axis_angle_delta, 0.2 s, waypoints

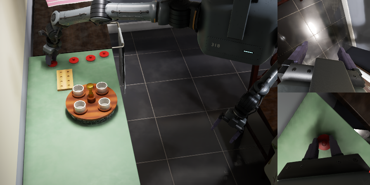R 53 -920 889, -4 -26 -97, -99 15 0, 34. L 161 34 789, 26 -38 -89, -15 -92 35, 94. Base. Camera 1464 86 2193, -69 -25 -68, -34 94 0

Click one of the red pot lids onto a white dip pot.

right position: 0.0 0.0 -0.2
left position: 0.0 0.0 0.0
base: 0.0 0.0 0.0
